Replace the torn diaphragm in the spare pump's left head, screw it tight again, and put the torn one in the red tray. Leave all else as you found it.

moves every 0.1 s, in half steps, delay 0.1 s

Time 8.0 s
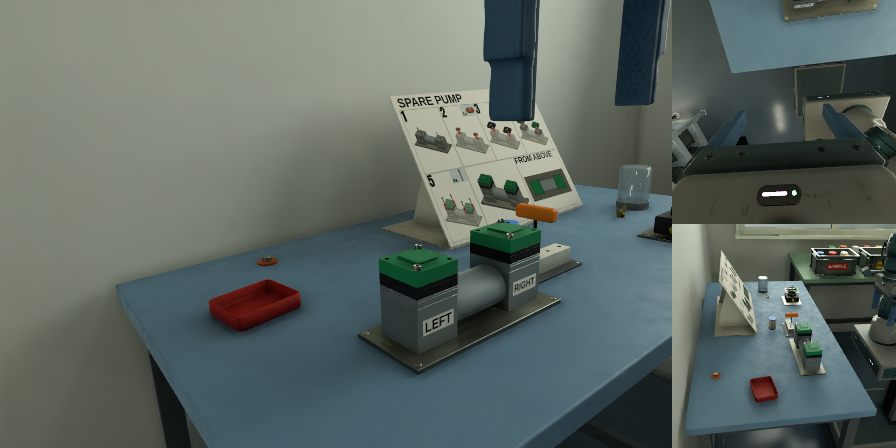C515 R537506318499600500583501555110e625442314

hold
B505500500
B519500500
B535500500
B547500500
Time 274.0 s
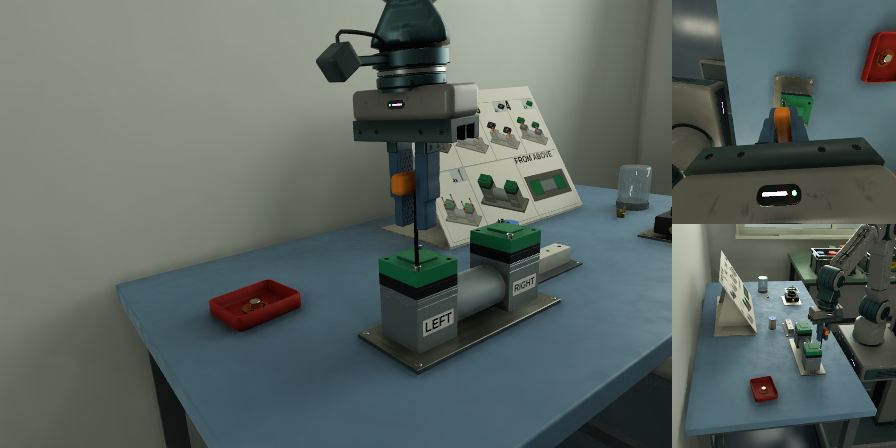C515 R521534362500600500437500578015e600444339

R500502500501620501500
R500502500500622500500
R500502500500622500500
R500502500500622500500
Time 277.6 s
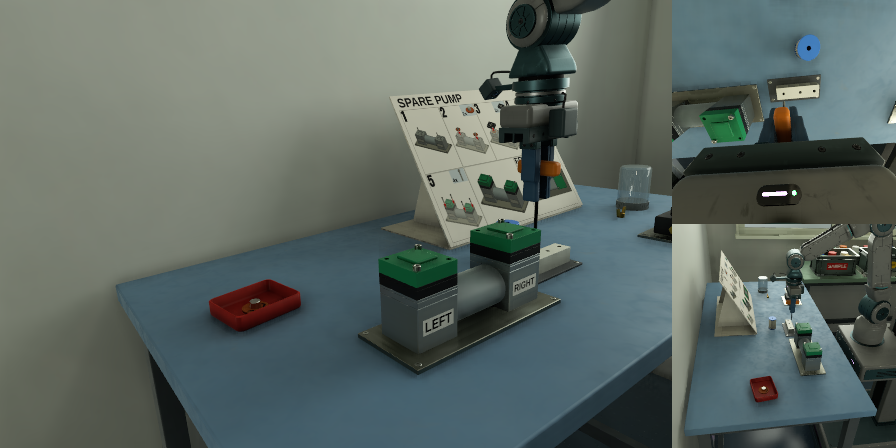C515 R572543414501600500583500556015e609443345

R499522499e486502504
R499510499
hold
hold
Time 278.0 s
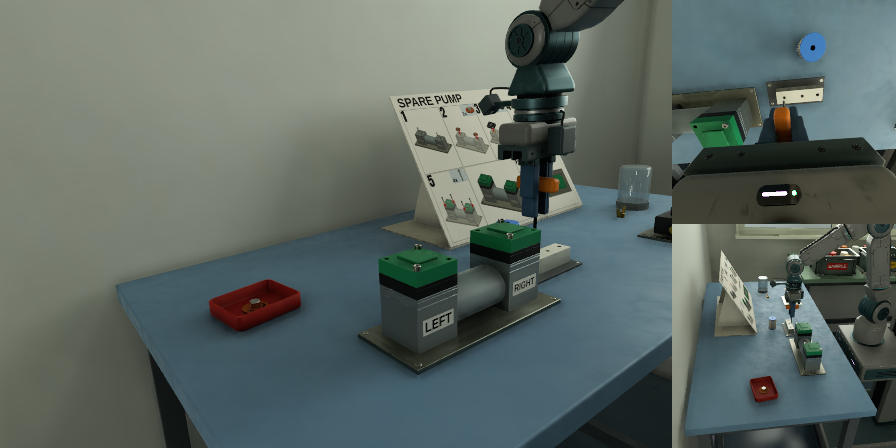C515 R572548414501600500583500556015e606444347

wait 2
R500510500
R501518501
R501522501
R501518501
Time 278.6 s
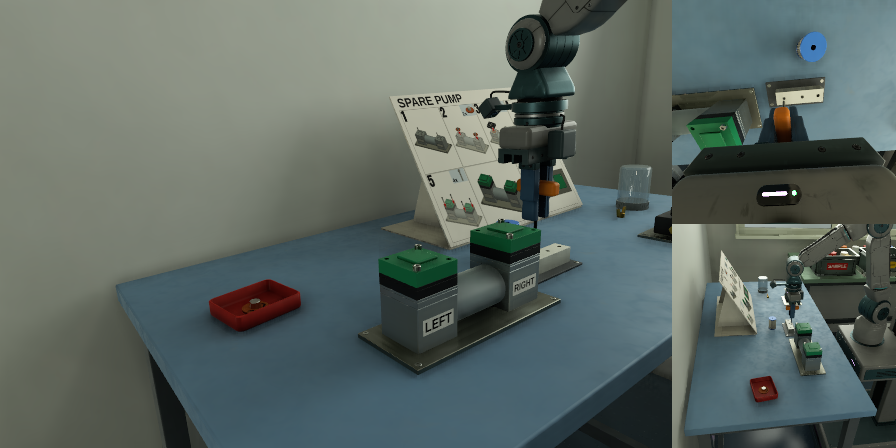C515 R572549414501600500583500556015e605444347

R500514500
R500512500
R500512500
R500512500
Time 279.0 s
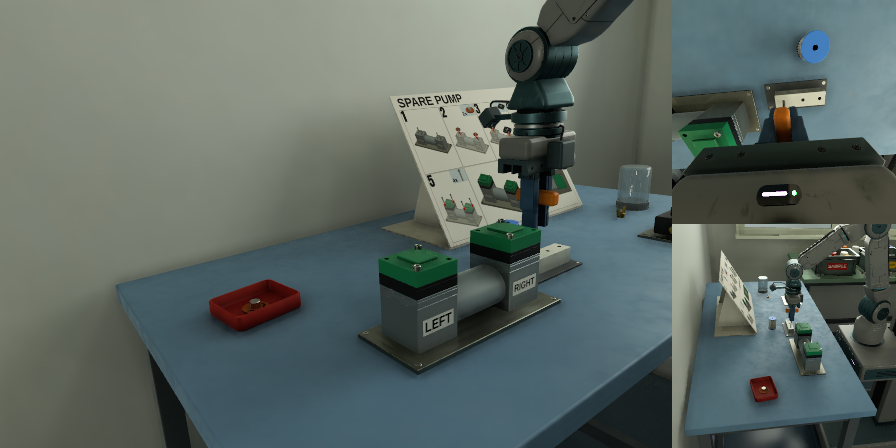C515 R572552414501600500583500556015e604445349

hold
R500502500
hold
hold
R500504500
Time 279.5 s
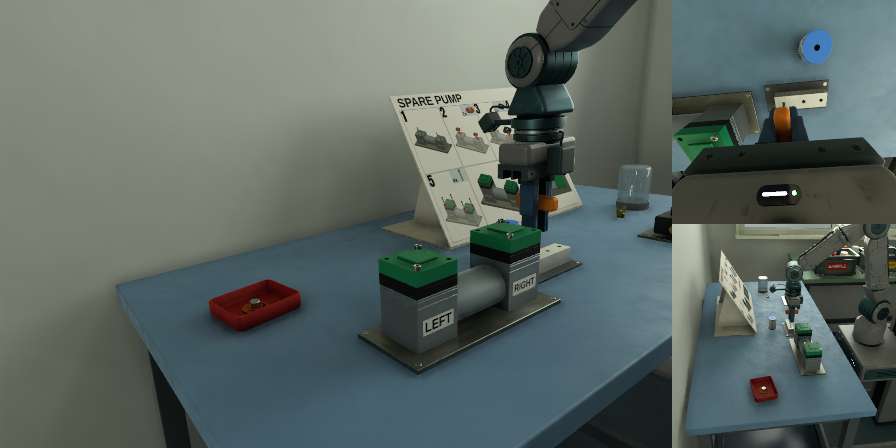C515 R572554414501600500583500556015e603445349

R500510500
R500516500
R500518500
R500516500
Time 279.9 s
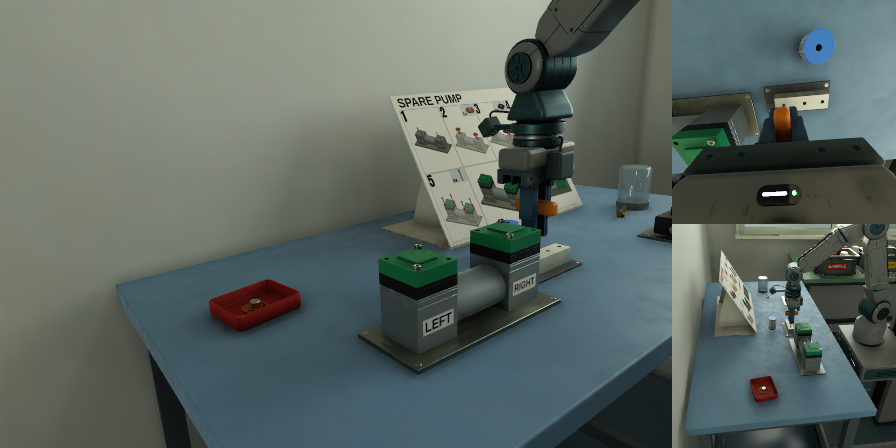C515 R572556414501600500583500556015e602445350

R500510500
R500504500
hold
hold
R500500500500500500529
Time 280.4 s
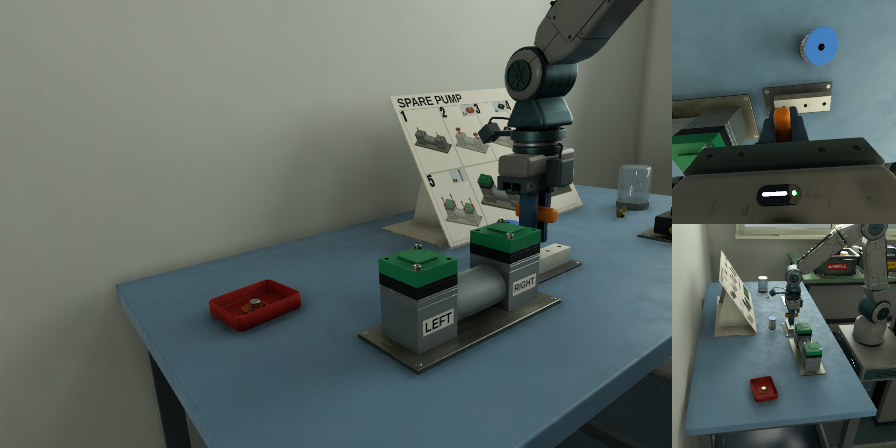C515 R572558414501600500583500556015e601446351

hold
hold
hold
hold
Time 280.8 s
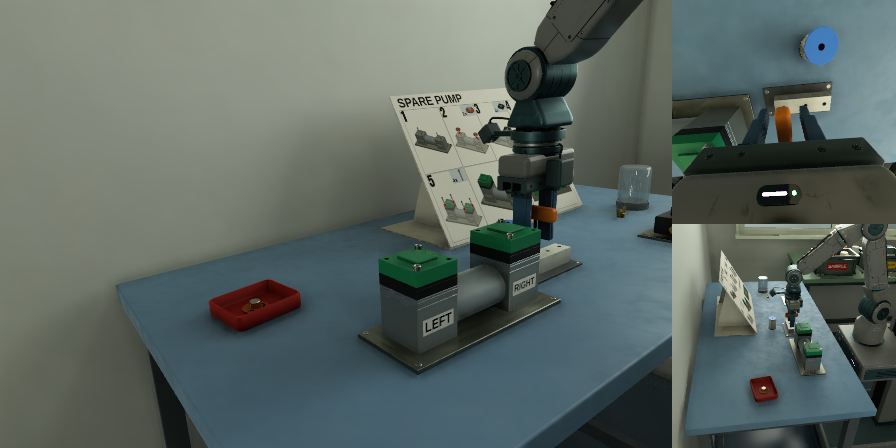C515 R572558414501600500583500556044e601446351

hold
R501486501
R501466501
R500436500
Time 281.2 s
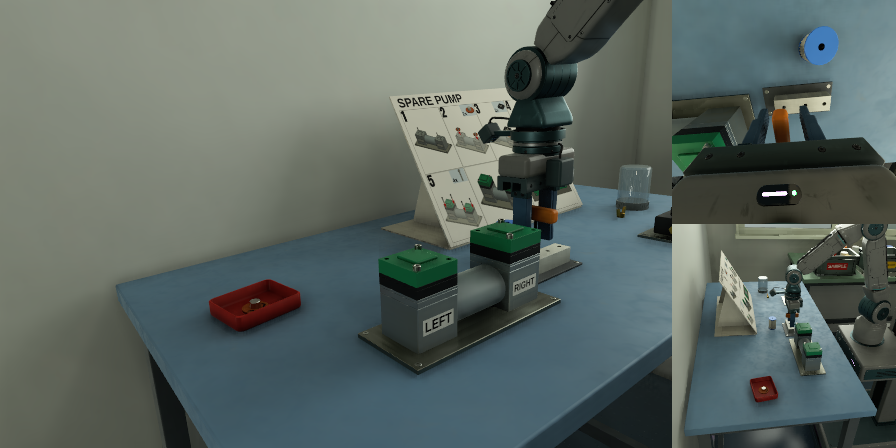C515 R572558414501600500583500556044e602445351

R501418499500500500536
R500410500
R501416499
R500430500
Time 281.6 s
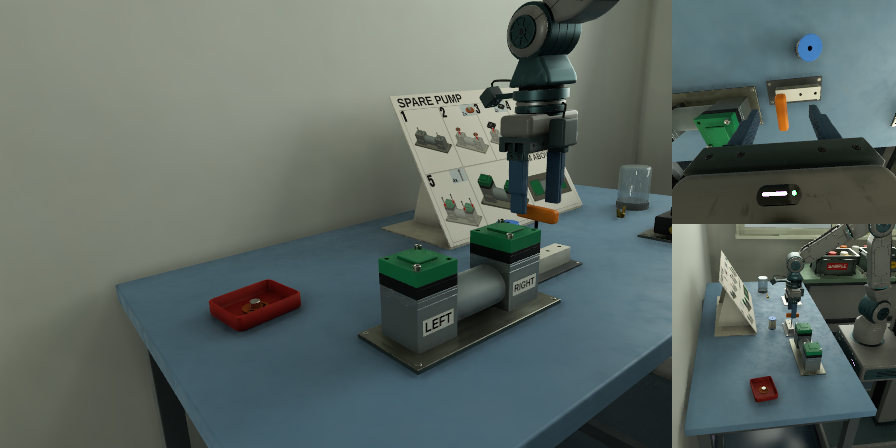C515 R572543414500600500583500556080e608443345

R500446500
R500462500
R500476500
R500488500
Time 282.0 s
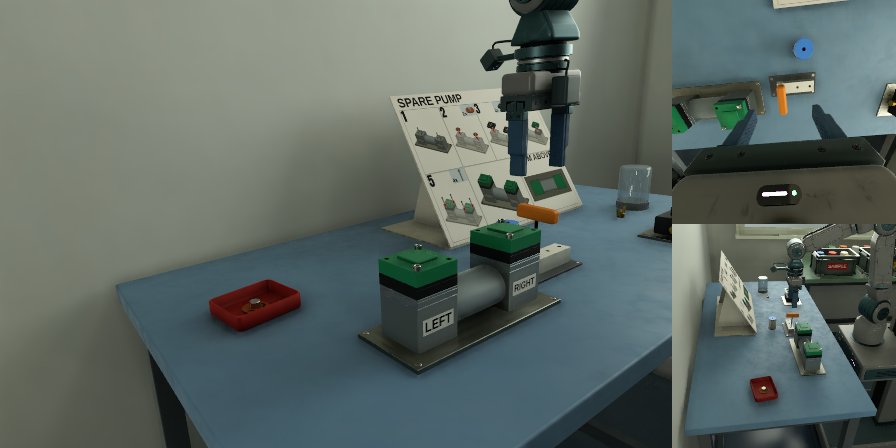C515 R572531414500600500583500556080e612443342

hold
hold
hold
hold
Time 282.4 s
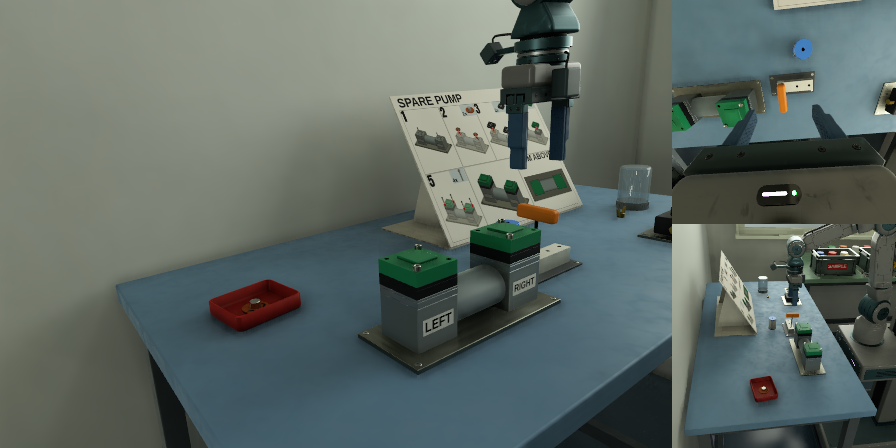C515 R572529414501600500583500556080e612443341

hold
hold
hold
hold
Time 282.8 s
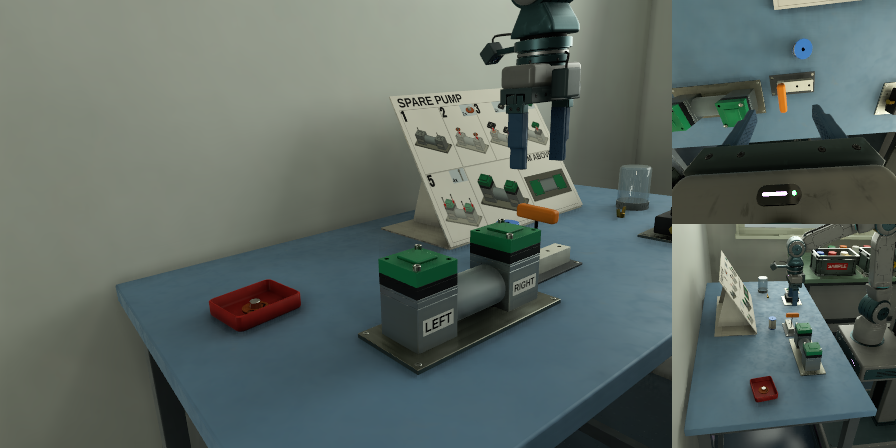C515 R572529414501600500583500556080e612443341

hold
hold
hold
hold
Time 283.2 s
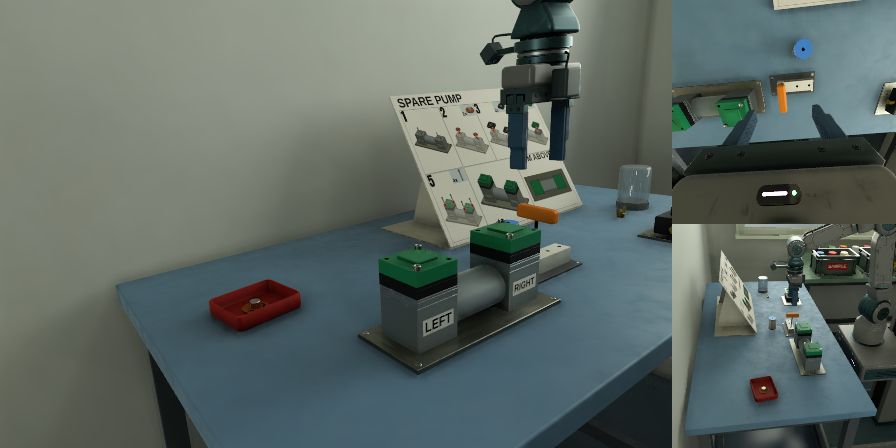C515 R572529414501600500583500556080e612443341

done
